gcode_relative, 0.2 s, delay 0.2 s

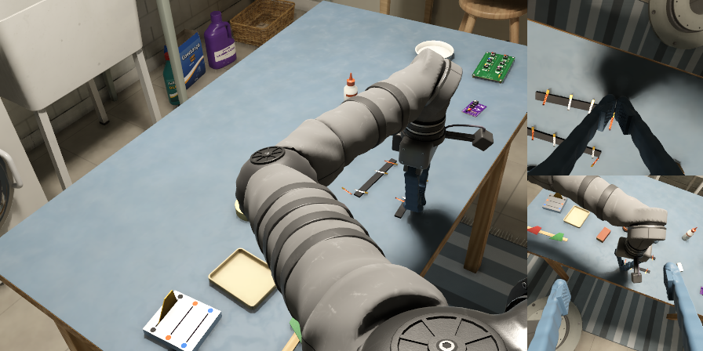R 412 -115 352, 45 51 -73, 87 -43 24, 124. L 560 -35 36, 0 0 -100, -72 70 0, 1. Camera -97 367 767, 74 -15 -66, -27 -96 -9

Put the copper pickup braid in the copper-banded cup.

T2 G91 G1 X5.0 Y4.7 Z5.6 A-2.9 B-1.2 C3.8 S0.0
